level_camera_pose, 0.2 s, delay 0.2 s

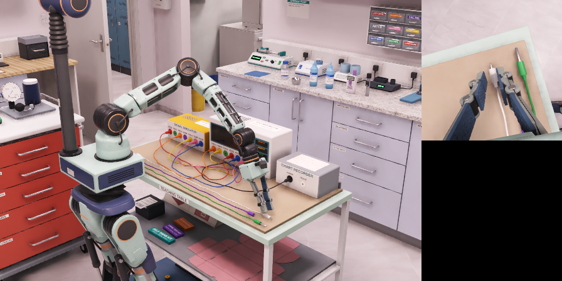R 210 974 1793, 31 90 -31, -73 1 -69, 22. Base. Camera 1036, 0 36 93, 100 0 0
R552744698531590469427501431022 B500500500

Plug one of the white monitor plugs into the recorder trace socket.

R553745698531590469427502431022
